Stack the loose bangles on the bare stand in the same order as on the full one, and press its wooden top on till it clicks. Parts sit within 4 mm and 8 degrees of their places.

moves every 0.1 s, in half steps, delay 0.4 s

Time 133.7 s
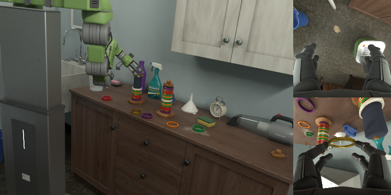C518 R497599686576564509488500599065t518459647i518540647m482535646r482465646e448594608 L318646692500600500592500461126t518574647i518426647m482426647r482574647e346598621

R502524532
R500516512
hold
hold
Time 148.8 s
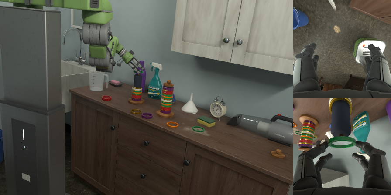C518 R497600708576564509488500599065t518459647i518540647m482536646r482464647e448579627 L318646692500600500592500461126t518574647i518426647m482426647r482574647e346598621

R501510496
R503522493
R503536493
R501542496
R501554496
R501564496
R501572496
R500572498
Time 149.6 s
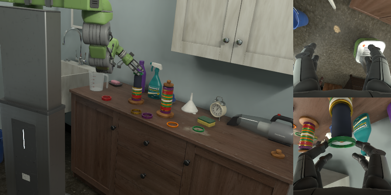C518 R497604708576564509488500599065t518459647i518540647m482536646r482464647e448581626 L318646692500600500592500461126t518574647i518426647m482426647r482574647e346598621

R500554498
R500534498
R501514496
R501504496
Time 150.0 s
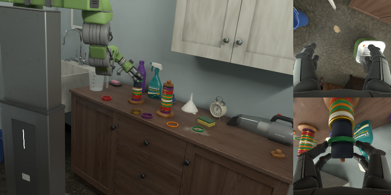C518 R497617708576564509488501599065t518459647i518540647m482536646r482464647e448584625 L318646692500600500592500461126t518574647i518426647m482426647r482574647e346598621

hold
hold
Rt500501500i500499500
R502500498t500501500i500500501
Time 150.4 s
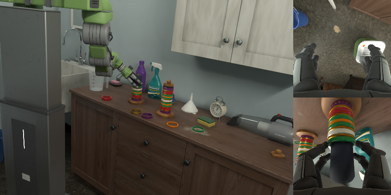C518 R497626708576564509488501599065t518459647i518540647m482536646r482464647e448585625 L318646692500600500592500461126t518574647i518426647m482426647r482574647e346598621

Rt500499500i500501500m500501500r500499500
R499500496t500498500i500502500m500502500r500498500
R489496494t500497500i500502500m500503500r500497500
R472490493t500496500i500503500m500504500r500496500
R448482491500502500500t500492500i500508500m500512501r500489500
R427476487500504498500t500487500i500513500m500516501r500484500
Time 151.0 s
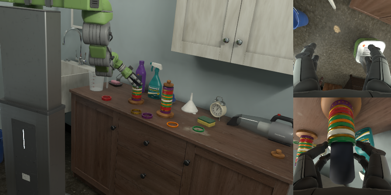C518 R497626708576564509488500599067t518459647i518542647m482536646r482463647e448585625 L318646692500600500592500461126t518574647i518426647m482426647r482574647e346598621

R418460486502506498500t500487500i500514499m500517500r500483500
R429442486500506500500t500492499i500509499
R461422489500506500500
R501410492500508500500
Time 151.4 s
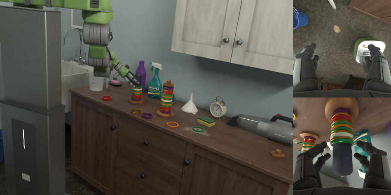C518 R489624707576564509488500599079t518452647i518547647m482544647r482456647e445585624 L318646692500600500592500461126t518574647i518426647m482426647r482574647e346598621

R538406495500508498500
R562408495500508498500
R576420483500510498500
R584432467500510498500
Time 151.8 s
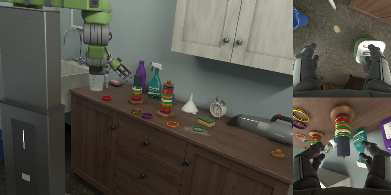C518 R477611705577564506492500600100t518442646i518558647m482557646r482442647e438583624 L318646692500600500592500461126t518574647i518426647m482426647r482574647e346598621

R587448450500508498500
R589460440500508498500
R587472432500510498500
R586480426500510498500
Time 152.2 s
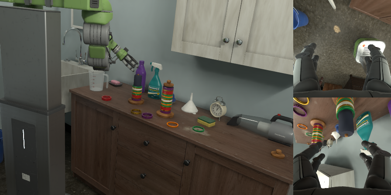C518 R490593702578563501498500600100t518442646i518558647m482558646r482442647e443577628 L318646692500600500592500461126t518574647i518426647m482426647r482574647e346598621

R584488422500510498500
R581494421500510498500
R579498419500512498500
R579500417500512498500
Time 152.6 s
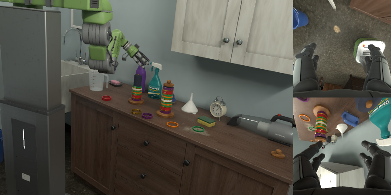C518 R508586690578562497504500600100t518442646i518558647m482558646r482442647e451580624 L318646692500600500592500461126t518574647i518426647m482426647r482574647e346598621

R576504415499510496500
R575508416499510496500
R574510414500510498500
R574512414500510498500
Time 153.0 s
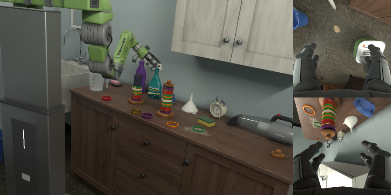C518 R525585673578562491511500599100t518442646i518558647m482558646r482442647e459585616 L318646692500600500592500461126t518574647i518426647m482426647r482574647e346598621

R570518413500510498500
R568524413500510498500
R564532414500510498500
R560542416500510498500
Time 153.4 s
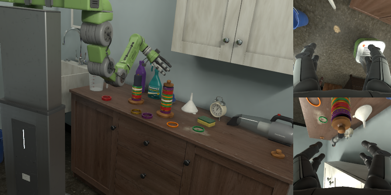C518 R541587656578560486518500598100t518442646i518558647m482558646r482442647e465591607 L318646692500600500592500461126t518574647i518426647m482426647r482574647e346598621

R551556420500510498500
R541568424500508498500
R529580434500508498500
R515592445500508498500
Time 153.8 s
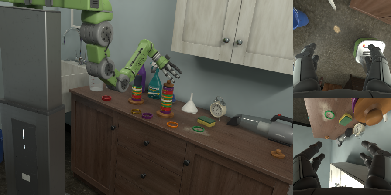C518 R554593638578560481525500597100t518442646i518558647m482558646r482442647e470596597 L318646692500600500592500461126t518574647i518426647m482426647r482574647e346598621

R499602458500508498500
R487606472500508498500
R475606484500508498500
R468604491500506498500
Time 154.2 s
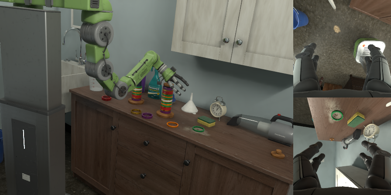C518 R562608623577559476530500595100t518442646i518558647m482558646r482442647e469603587 L318646692500600500592500461126t518574647i518426647m482426647r482574647e346598621

R463596498500504500500
R464584504500504500500
R472560505500504500500
R482538503
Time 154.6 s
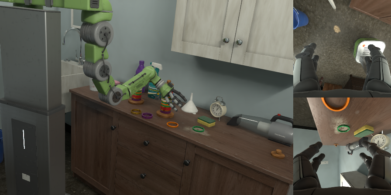C518 R559630618576558471536499593100t518442646i518558647m482558646r482442647e463609579 L318646692500600500592500461126t518574647i518426647m482426647r482574647e346598621

R492516501
hold
hold
hold
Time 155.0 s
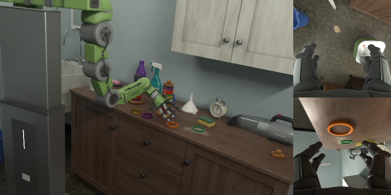C518 R553646619576557468539500592100t518442646i518558647m482558646r482442647e459611577 L318646692500600500592500461126t518574647i518426647m482426647r482574647e346598621

R500498498
hold
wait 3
R498500498
hold
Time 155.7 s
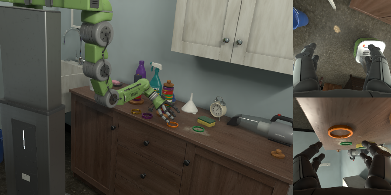C518 R552647619576557469539500592100t518442646i518558647m482558646r482442647e458611577 L318646692500600500592500461126t518574647i518426647m482426647r482574647e346598621

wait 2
R506512497t500510500i500494500m500494500r500505500
R509526494t500515500i500489500m500488500r500511500
R509534492500502500500i500488500m500487500r500511500
R505534495t500506500i500488500m500487500r500511500
R503528495i500495500m500495500r500511500
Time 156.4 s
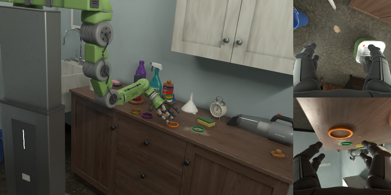C518 R552647619576557469539500592100t518442646i518558647m482558646r482442647e458611577 L318646692500600500592500461126t518574647i518426647m482426647r482574647e346598621

R501520496t500502500i500495500m500495500r500505500
R499514496t500505500i500495500m500497500r500505500
Rt500500501i500491500m500492500r500506499
Rt500505500i500485499m500488499r500512499
